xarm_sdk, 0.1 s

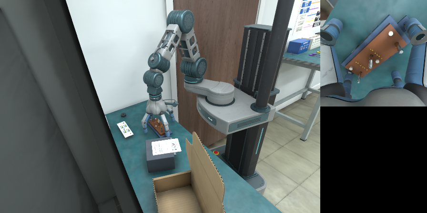R 424 -1 830, 0 0 -100, 98 19 0, 148, tips 0 -89 158, 90 0 158, 0 78 158, -92 0 157. Base. Camera 605 732 1405, -22 -82 -52, -94 31 -9
arm.set_servo_cartesian([424.1, -0.9, 830.4, 180.0, 0.0, 101.0])
arm.set_gripper_position(783)
arm.move_thumb(0.0, -89.0, 157.6)
arm.move_index(89.6, 0.0, 157.9)
arm.move_middle(0.0, 77.7, 158.4)
arm.move_ring(-91.6, 0.0, 156.7)
base.move(0.0, 0.0, 0.0)

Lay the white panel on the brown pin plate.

arm.set_servo_cartesian([425.7, -2.3, 855.3, 179.3, 0.2, 101.0])
arm.set_gripper_position(834)
arm.move_thumb(0.0, -88.3, 157.6)
arm.move_index(88.6, 0.0, 157.4)
arm.move_middle(0.0, 88.3, 157.3)
arm.move_ring(-87.7, 0.0, 157.1)
